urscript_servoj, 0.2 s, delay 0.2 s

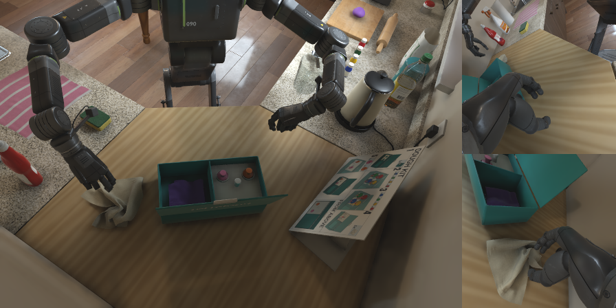R joints 85 56 -88 64 111 -56 -38, 584 -385 135, 0 1 -100, 78 62 0, 41, tips 15 19 125, 24 75 125, 7 75 125, -10 40 66, -21 39 59. L joints 69 50 -65 82 111 -87 -75, 460 237 123, 0 0 -100, 25 97 0, 46, tips 15 -16 124, 24 -77 125, 6 -77 125, -10 -40 66, -21 -39 60. Torso joints 393. Base. Camera 1045 -199 988, -49 22 -85, 22 97 12
servoj([1.4848, 0.9837, -1.5346, 1.1229, 1.9289, -0.9747, -0.6633]) # right
rq_move(147) # right
set_thumb([0.015, 0.019, 0.125]) # right
set_index([0.024, 0.075, 0.125]) # right
set_middle([0.007, 0.075, 0.125]) # right
set_ring([-0.010, 0.040, 0.066]) # right
set_little([-0.021, 0.039, 0.059]) # right
servoj([1.2049, 0.8683, -1.1371, 1.4300, 1.9403, -1.5129, -1.3172]) # left
rq_move(133) # left
set_thumb([0.015, -0.016, 0.124]) # left
set_index([0.024, -0.077, 0.125]) # left
set_middle([0.006, -0.077, 0.125]) # left
set_ring([-0.010, -0.040, 0.066]) # left
set_little([-0.021, -0.039, 0.060]) # left
set_torso([0.393])
set_base([0.000, 0.000, 0.0000])

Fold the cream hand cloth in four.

servoj([1.3888, 0.9302, -1.4698, 0.8442, 2.1103, -1.1263, -1.1344]) # right
set_index([0.024, 0.074, 0.125]) # right
set_middle([0.006, 0.075, 0.125]) # right
set_little([-0.022, 0.039, 0.060]) # right
servoj([1.2036, 0.8681, -1.1376, 1.4296, 1.9397, -1.5120, -1.3182]) # left
rq_move(134) # left
set_thumb([0.015, -0.017, 0.124]) # left
set_ring([-0.009, -0.040, 0.065]) # left
set_little([-0.022, -0.040, 0.059]) # left
